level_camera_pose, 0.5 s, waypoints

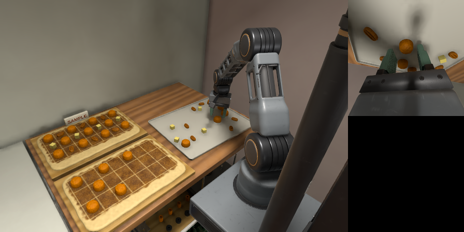R 222 616 949, 0 100 -1, -95 1 33, 50. Base. Camera 670, 1 56 83, 100 -1 0
R555654487500600499405501533050 B500500500

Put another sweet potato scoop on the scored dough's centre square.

R556657488500600500405501533050
